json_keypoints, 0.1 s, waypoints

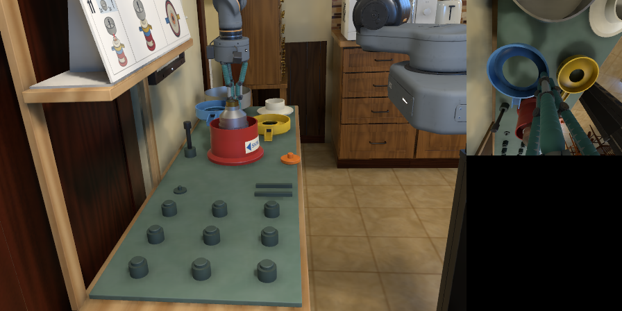R 545 -294 89, 2 -1 -100, -50 -86 0, 10. Camera 374 932 434, 14 -92 -38, -99 -12 -6
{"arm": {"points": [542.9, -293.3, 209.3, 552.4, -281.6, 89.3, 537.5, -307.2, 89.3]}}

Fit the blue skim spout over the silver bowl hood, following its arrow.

{"arm": {"points": [525.1, -248.9, 266.4, 531.5, -240.9, 146.4, 521.2, -258.5, 146.4]}}
